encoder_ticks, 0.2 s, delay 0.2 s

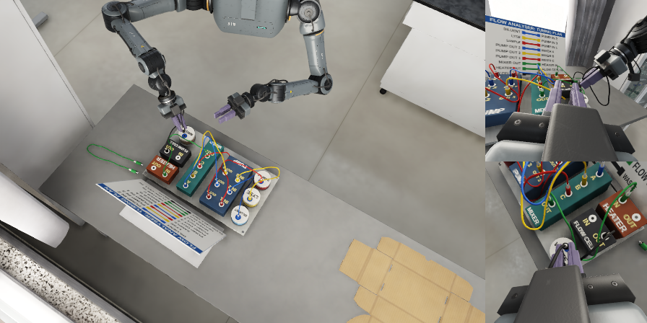R joints 100 56 -94 104 -58 3 97, 584 -206 877, 41 40 -82, 69 -72 0, 11. L joints 28 24 -42 118 -11 -28 41, 545 -57 924, 69 -72 0, -72 -69 0, 20. Torso joints 215. Base. Camera 1344 82 2249, -42 -2 -91, -13 99 4
3191,2683,975,3236,1390,2084,3157,11,2361,2321,1566,3391,1924,1735,2513,20,215,0,0,2048

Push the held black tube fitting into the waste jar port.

3183,2684,973,3237,1397,2079,3154,0,2361,2321,1566,3391,1924,1735,2513,20,215,0,0,2048
